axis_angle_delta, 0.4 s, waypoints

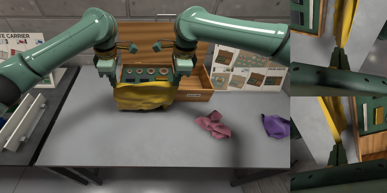R 508 -119 235, 0 1 -100, 100 -3 0, 2. L 510 120 231, 0 0 -100, -100 1 0, 3. Base. Head 0 50. Camera 126 0 603, 64 0 -77, 0 -100 0

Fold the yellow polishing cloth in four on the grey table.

right position: -3.9 0.1 -1.3; rotation: -0.91 0.41 -0.04 0.4; gripper: 0.5
left position: -4.0 0.0 -1.3; rotation: -0.07 0.99 0.12 0.2; gripper: 0.4
base: 0.0 0.0 0.0
